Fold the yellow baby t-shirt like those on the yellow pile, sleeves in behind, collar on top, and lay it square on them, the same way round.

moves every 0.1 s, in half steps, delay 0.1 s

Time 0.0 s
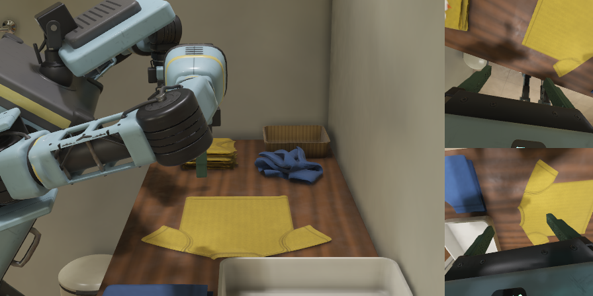C517 R486609567500600500488500599110e480565492 L464602655500600500512500401110e421567717

hold
R497504501500504500500 L500504500500504500500
R494508504500508500495 L503510499500508500495
R493512506500512500500 L505514498500512500500
R493516508500516500496 L505516498500516500496
R490518509500520500500 L505520498500520500500
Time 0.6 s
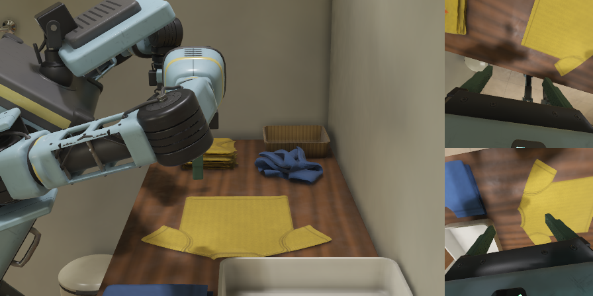C517 R485611568500600500495500600101e480566492 L464604655500600500505500400101e422568717

R487518510500520500496 L505522498500520500495
R487520510500522500500 L505524498500522500500
R487524512500524500495 L507526499500524500495
R485526511500526500500 L508528497500526500500
R484526513500528500494 L508530497500528500494
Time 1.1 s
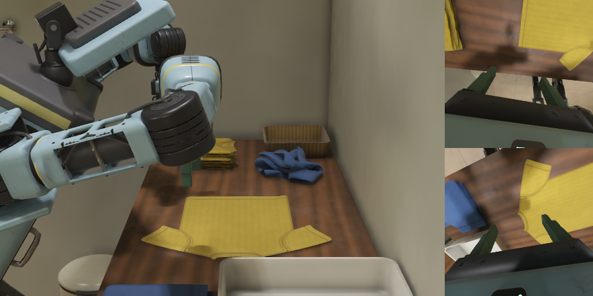C517 R481617571500600500516500599092e481567495 L466611655500600500484500401091e423570717

R483526515500530500500 L508530497500530500500
R481528514500532500494e503498514 L510532497498532499494
R481530514500532500500e503498514 L510534497498532499500e504510500
R481530514500532500494e504500517 L510534497500532500494
R481532516502534501500 L509534495500534500500
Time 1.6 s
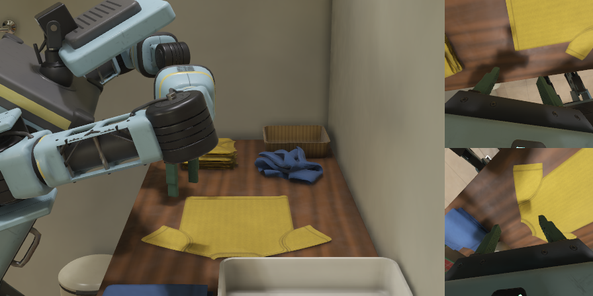C517 R477624575500600500544501590074e482567498 L469620654500600500456500410074e425574717

R481532516502534501494 L510538496500536500494
R481532516500534500500 L510538496501536498500
R481532516500536500494 L510536496501534498494
R481534516500536500500 L510536496500534500500
R480534518500536500494 L510538496500536500494
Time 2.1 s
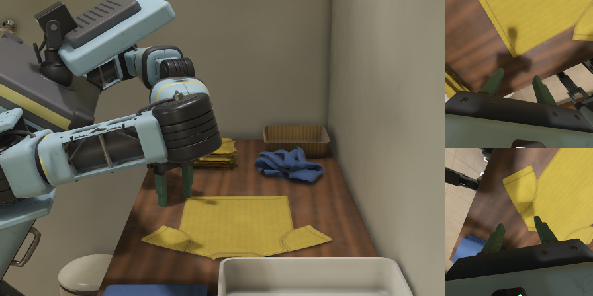C517 R471633579500600500571500570062e484569504 L472630652500600500429500429061e428578716

R479532515500536500500 L510538497498536499500
R481530516501534498495 L510536497498534499494
R481530516500532500500 L510534497500532500500e511508494
R481530516500532500494e503502525 L510534496500532500495
R484528513500532500500 L509532495500530500500
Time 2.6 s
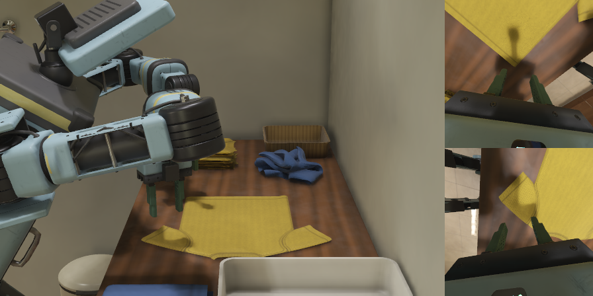C517 R466642584500600500590500544045e486572511 L474640652500600500410500456044e431582716

R484528513500530500496 L508530497500530500495
R484526513500528500500 L508528497501528498500
R484526513500526500496 L508530497501526498496
R487522512501524498500 L508526497498524499500
R487520510501524498497 L507524499498524499497
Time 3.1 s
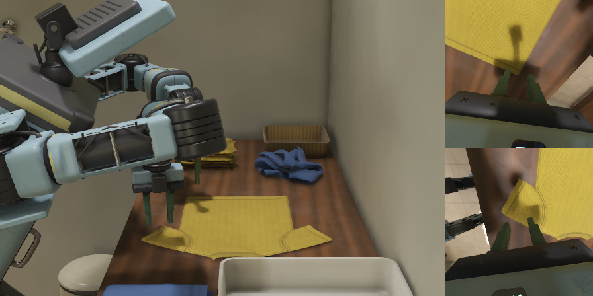C517 R462649587500600500598500519037e487574517 L477648651500600500402500481035e434586714

R487520510502522501500 L505522498500522500500
R488518508502518501500 L505520498500518500500
R491514507500516500500 L505516498500516500500
R491512507500514500500 L504514500500514500500e506496496
R496510505500510500500 L503510499500510500500e503498499
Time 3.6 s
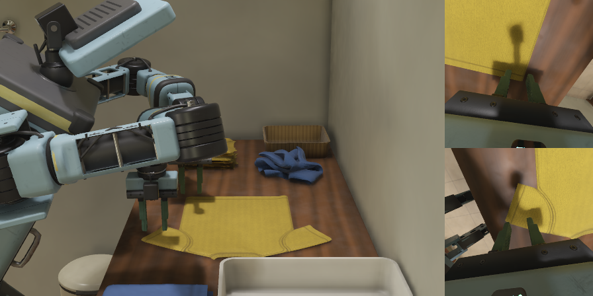C517 R459654590500600500600500500034e487576522 L478654650500600500400500500032e435589714

R499504502500504500497 L501504498500504500497e503500497
R500500500500500500497 L500502500500500500497
L500500500
hold
R500500500
hold
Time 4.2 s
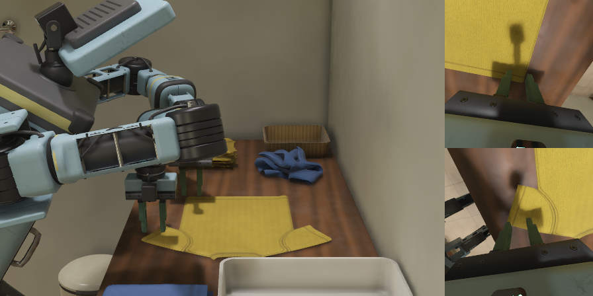C517 R458655590500600500600500497031e487577523 L478655650500600500400500503029e436588713

hold
R500502500 L500502500
R500506500 L502506501
R500512500 L501512503
R502516501 L501516503
R501518503 L503518503
R501516503 L504518501
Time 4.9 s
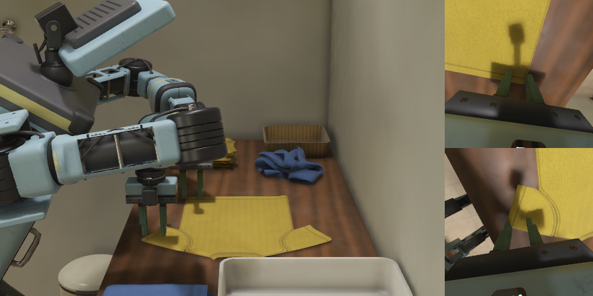C517 R458657590500600500600500497031e487578523 L479657650500600500400500503029e436589713

R500514500 L502514501
R500510500 L502510501
R500506500 L499508502
R502506501
R502506501
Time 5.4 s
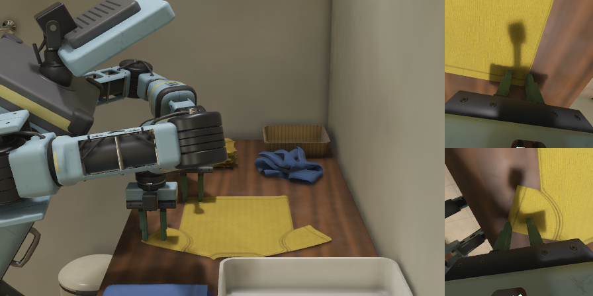C517 R458660590500600500600500497031e487581524 L479659651500600500400500503029e436590713

R500506500 L500506500
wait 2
R502506501500500500495 L500506500500500500496
R504506500 L502506501
R506506500498500499495 L504506501499500502494
R507504499 L504506501
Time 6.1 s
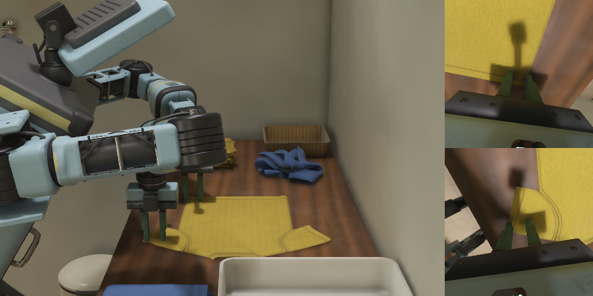C517 R459660590500600500600500497022e488581524 L480659651501600500400501503021e436590713

R507504499500500500495 L504506501499500502497
R509506499 L506506500
R508504501500500500495 L506506500502500501495
R509504499 L506506500
R507506499499500497496 L504506501499500502497
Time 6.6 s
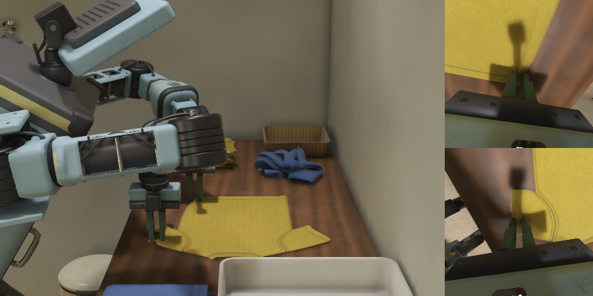C517 R460660591499600500600501498013e488581523 L481659651500600500400500503012e437590713

R509506499 L506506502
R509504499500500500497 L506506502500498500497
R509506499 L506506500
R507506499 L504506500
R507504499
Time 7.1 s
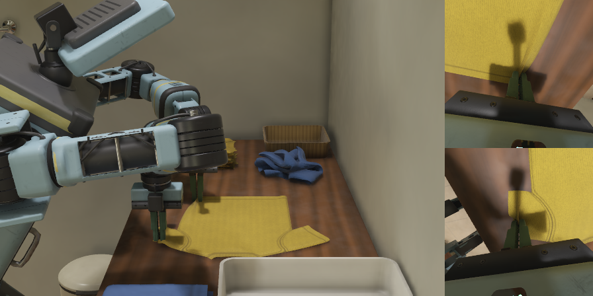C517 R461660590500600501600500498004e488581522 L482659651500600500400500502004e437590712

hold
L502506501499500502490
hold
R503506499
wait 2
L500508500
hold
R503504499 L500506500
hold
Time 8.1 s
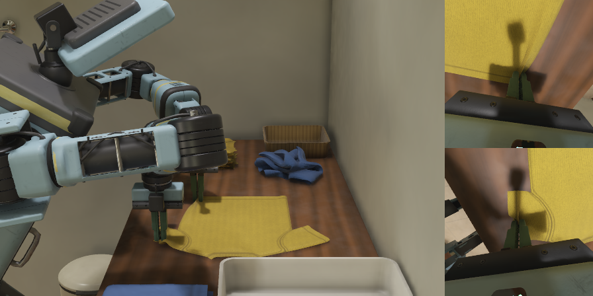C517 R462660590500600501600500498004e488581522 L482659651500600500400500502004e438591712

hold
R503506499
hold
hold
hold
R503504499
hold
hold
R503506499
hold
hold
L500508500
hold
L500506500
R503504499
hold
hold
R503506499
hold
hold
hold
hold
hold
R503504499 L500508500
hold
L500506500
R503506499
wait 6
R503504499
hold
R503506499
hold
hold
L500508500
hold
L500506500
hold
hold
hold
R503504499
hold
hold
R502496501499502502500 L502502501501500503500
R504486501499502504500 L502500501500500506500
R504480500500500506500 L502496501499500508500
R504478500500500506500 L500494500501500509500
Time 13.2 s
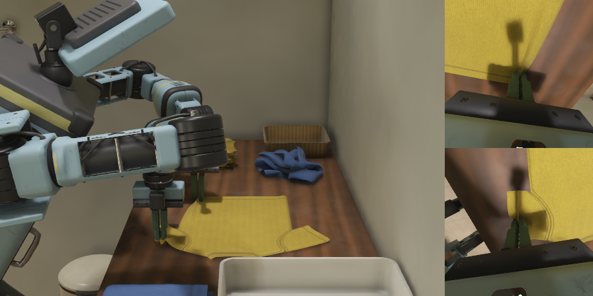C517 R462659590498600500600502497004e488581522 L483659651498600500400498502004e438591712

R504476500500500506500 L500492500501500509500
R507476499501500509500 L502492501501500509500
R511474500501500509500 L503492499500500511500
R514474502501500509500 L504492500500500511500
R517474500500500511500 L504492501502500512500
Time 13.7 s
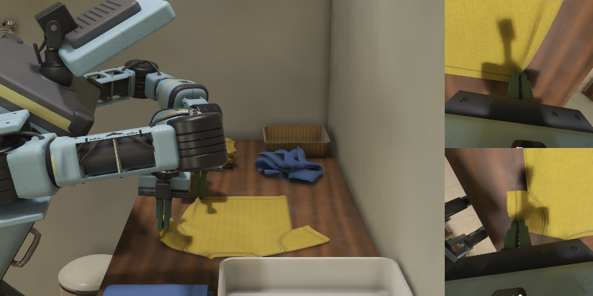C517 R464652590491600500600509497004e488579518 L483657651489599500401489502004e441590710

R520474499500500511500 L506492502501500513500
R526474500500500511500 L506492500501500513500
R529474499500500511500 L507492499501500513500
R532476500500500511500 L509494499500500515500
R535480499500500511500 L508494501500500515500
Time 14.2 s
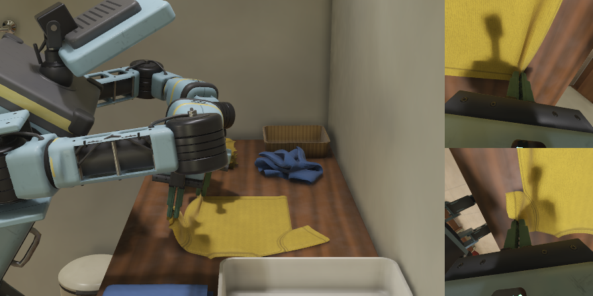C517 R470645590482598501598518497004e487579514 L484655651477597501403477502004e445589706

R539484500499500513500 L508496501500500515500
R541486499499500513500e500500500 L511496500501500513500
R541490499500500511500 L511498500500500515500
R543492500500500511500 L511498500500500515500
R543498500500500511500 L509500499500500515500
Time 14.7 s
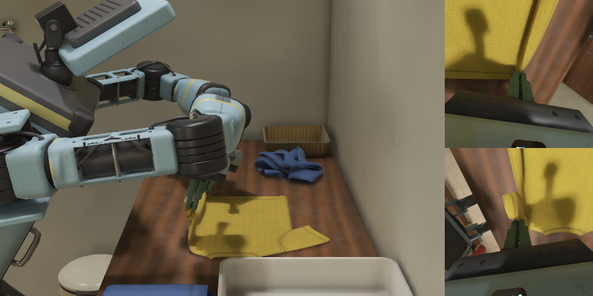C517 R481641590471596501596529497004e488580514 L487653651464593501407464502004e450590701

R543502500502500512500 L511500500501502513500
R541506499502500512500 L511502500501500513500
R541508499500500511500 L509504499499500513500
R539510500500500511500 L508504501499500513500
R534512501501500509500 L508504501501500513500
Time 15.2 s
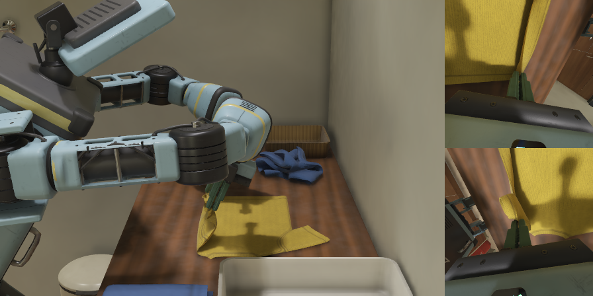C517 R492641589461592501592539497004e488585517 L490653650452588501412452502004e455592696

R532516500499500508500 L506506500501500513500
R528518500499500508500 L507506499500500511500e517502479
R526518500501500509500 L506506500500500511500
R522518500501500509500 L506506500501500509500
R520516499500500506500 L504506500501500509500
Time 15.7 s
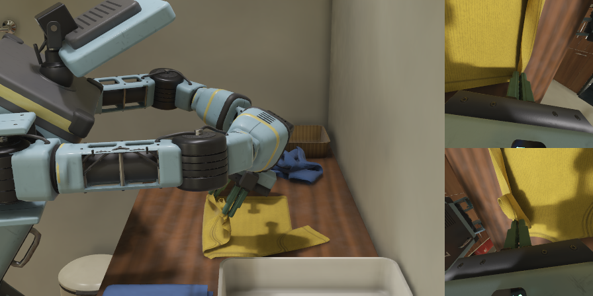C517 R501646589452588501588548497004e488590523 L492655650442582501418442502004e460593690

R517516500500500504500 L504506500501500509500
R513516501500500504500 L502506501501500509500
R511516500500500504500 L502506501501500507500e508498486
Le506494491
hold
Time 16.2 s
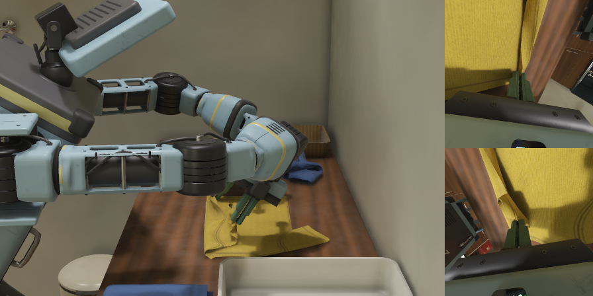C517 R505650589448585502585552498004e488594528 L492656650436577502423436502004e462595686

hold
hold
R503500499499500502500
hold
hold
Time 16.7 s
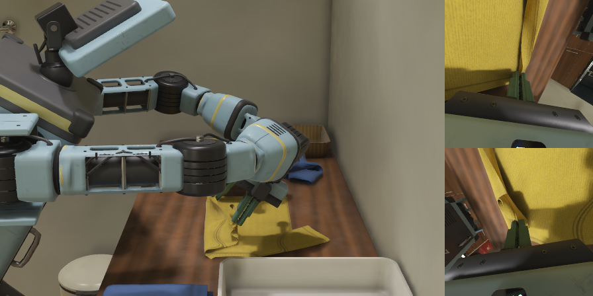C517 R505650589447585502585553498004e488594528 L493656650436577502423436502004e462595685

hold
hold
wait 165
R504506501501500503500 L502500501
R508510501500500506500 L504500500
R511512500500500511500 L506502500
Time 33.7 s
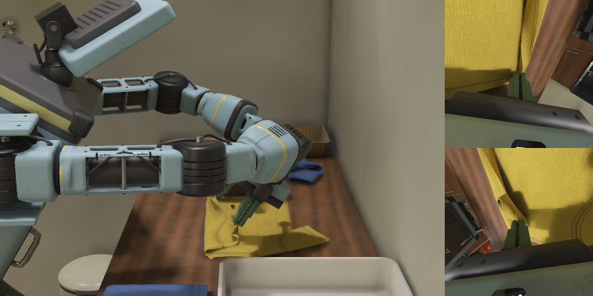C517 R506651589446584502584554498004e488595529 L493656650436577502423436501004e463595685

R511512500500500511500 L506502500
R513514501501500509500 L506502500
R513516501499500508500 L507502499
R513516501500500506500 L507502499
R511514500500500506500 L506500500
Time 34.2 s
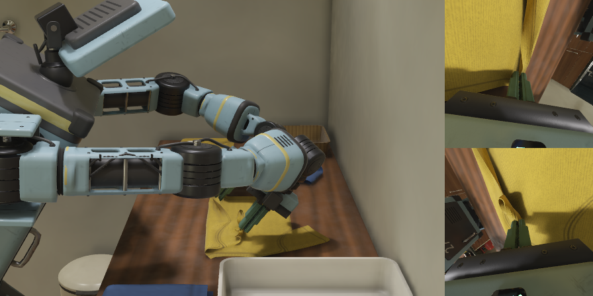C517 R509655589438579502579562497004e485599538 L495657650436577502423436501004e463595684

R509514499500500504500 L506500500
R507510499501498503500 L504502500
R504506500 L503502499
hold
hold
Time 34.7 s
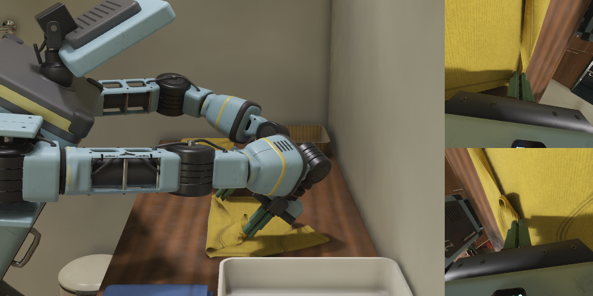C517 R511657589436577502577564499004e482602548 L496657650436577502423436502004e464595682

R501500498
hold
hold
hold
R502498501499502502505 L502498501500500500510
R502496501499502502512 L502496501500500500512
